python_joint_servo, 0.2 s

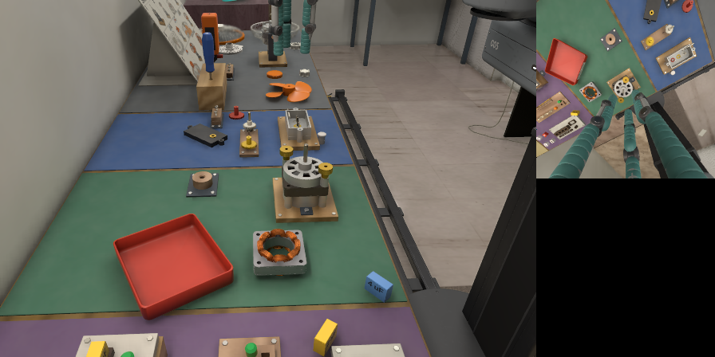R joints -17 28 12 115 -17 62 142, 506 -11 296, 1 0 -100, 18 -98 0, 35. Torso joints 851. Base. Camera 569 663 489, -3 -83 -56, -100 4 -1
arm.servo_j([-0.301, 0.495, 0.202, 2.008, -0.289, 1.083, 2.470])
arm.gripper.move(0.035)
torso.move(0.851)
base.move(0.000, 0.000, 0.000)

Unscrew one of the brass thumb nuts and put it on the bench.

arm.servo_j([-0.300, 0.495, 0.204, 2.009, -0.289, 1.080, 2.469])
